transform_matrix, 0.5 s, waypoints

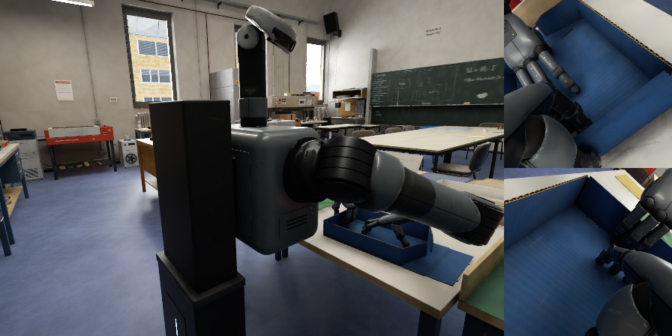R 590 -61 799, 0 1 -100, -8 100 1, 96, tips 17 -37 106, 32 130 106, 6 131 107, -20 130 104. L 575 124 833, -1 19 -98, -6 98 19, 7, tips 16 -35 122, 25 -59 123, 6 -59 122, -14 -59 119. Base. Camera -327 -503 1292, 58 79 -22, 80 -59 -2
right matrix: -0.997 -0.080 -0.004 0.590 -0.080 0.997 0.013 -0.061 0.003 0.013 -1.000 0.799; gripper: 0.096; thumb: 0.017 -0.037 0.106; index: 0.032 0.130 0.106; middle: 0.006 0.131 0.107; ring: -0.020 0.130 0.104
left matrix: -0.998 -0.059 -0.010 0.575 -0.060 0.980 0.191 0.124 -0.001 0.191 -0.982 0.833; gripper: 0.007; thumb: 0.016 -0.035 0.122; index: 0.025 -0.059 0.123; middle: 0.006 -0.059 0.122; ring: -0.014 -0.059 0.119
base: 0.000 0.000 0.000

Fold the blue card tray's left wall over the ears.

right matrix: -0.997 -0.077 -0.015 0.590 -0.077 0.997 0.008 -0.061 0.014 0.009 -1.000 0.790; thumb: 0.018 -0.034 0.108; index: 0.032 0.129 0.106; middle: 0.006 0.128 0.109; ring: -0.021 0.131 0.104
left matrix: -0.998 -0.066 -0.005 0.576 -0.066 0.995 0.080 0.126 0.000 0.080 -0.997 0.831; gripper: 0.015; thumb: 0.016 -0.032 0.122; index: 0.025 -0.062 0.123; middle: 0.006 -0.063 0.122; ring: -0.014 -0.063 0.119
